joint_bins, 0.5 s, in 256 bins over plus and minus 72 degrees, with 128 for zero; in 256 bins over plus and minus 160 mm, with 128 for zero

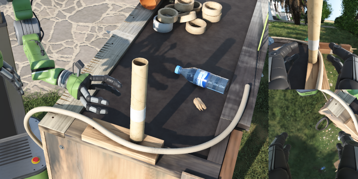R joints -22 86 -25 58 105 165 42, 658 32 279, 0 0 -100, 10 99 0, 126, tips 18 -74 147, 18 74 147, -18 74 147, -18 -74 147. L joints 0 10 13 80 95 56 -34, 695 370 179, 71 69 -11, 70 -71 7, 79, tips 18 48 147, 18 -47 146, -18 -48 146, -18 48 146. Torso joints 832. Camera 1517 66 980, -68 32 -66, 39 92 4

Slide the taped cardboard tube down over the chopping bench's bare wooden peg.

done
